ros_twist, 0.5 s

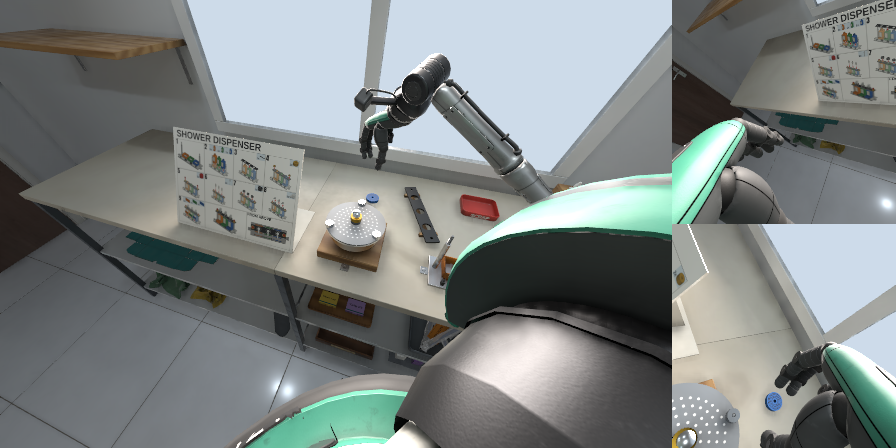R 465 -396 259, -1 1 -100, 98 -21 -2, 44, tips 15 17 124, 24 76 126, 6 76 125, -10 40 67, -22 39 60. L 381 196 391, 0 0 -100, -100 0 0, 96, tips 15 12 123, 21 -106 124, 4 -106 125, -13 -107 122, -28 -104 102. Base. Head -32 45. Camera 82 -43 555, 58 -37 -72, -53 -85 2

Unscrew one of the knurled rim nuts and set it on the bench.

right_twist: {linear: {x: 0.038, y: 0.018, z: -0.099}, angular: {x: -0.02, y: -0.01, z: -0.31}}
right_gripper: {position: 0.045}
right_thumb: {thumb_x: 0.000, thumb_y: 0.000, thumb_z: 0.000}
right_index: {index_x: 0.000, index_y: 0.000, index_z: 0.000}
right_middle: {middle_x: 0.000, middle_y: 0.000, middle_z: 0.000}
right_ring: {ring_x: 0.000, ring_y: 0.000, ring_z: 0.000}
right_little: {little_x: 0.000, little_y: 0.000, little_z: 0.000}
left_twist: {linear: {x: 0.000, y: 0.000, z: 0.000}, angular: {x: 0.00, y: 0.00, z: 0.00}}
left_gripper: {position: 0.096}
left_thumb: {thumb_x: 0.000, thumb_y: 0.000, thumb_z: 0.000}
left_index: {index_x: 0.000, index_y: 0.000, index_z: 0.000}
left_middle: {middle_x: 0.000, middle_y: 0.000, middle_z: 0.000}
left_ring: {ring_x: 0.000, ring_y: 0.000, ring_z: 0.000}
left_little: {little_x: 0.000, little_y: 0.000, little_z: 0.000}
cmd_vel: {linear: {x: 0.000, y: 0.000}, angular: {z: 0.000}}
head: {pan: 0.00, tilt: 0.00}
